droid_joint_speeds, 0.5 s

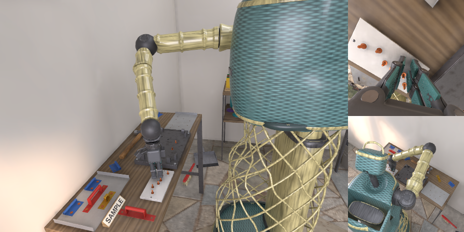R joints 92 4 52 104 -99 -54 95, 547 147 32, 0 -1 -100, 12 -99 1, 15. Torso joints 814. Base. Camera 383 908 664, 8 -91 -41, -100 -5 -8

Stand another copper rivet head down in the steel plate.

[0.00, 0.00, 0.00, 0.00, 0.00, 0.00, 0.00, 1.00, 0.000, 0.000, 0.000, 0.000]
